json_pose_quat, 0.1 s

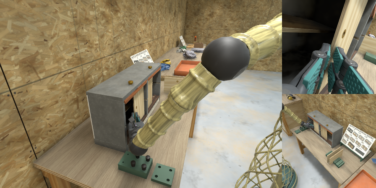R 701 -519 130, -25 -97 -2, -97 25 3, 9. Base. Camera 933 217 632, -31 -85 -42, -94 35 -1
{"arm": {"position": [0.701, -0.519, 0.130], "rotation": [0.561, 0.443, -0.559, 0.420], "gripper": 0.009}, "base": [0.000, 0.000, 0.000]}

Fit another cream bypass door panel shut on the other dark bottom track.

{"arm": {"position": [0.702, -0.519, 0.131], "rotation": [0.559, 0.450, -0.558, 0.418], "gripper": 0.000}}
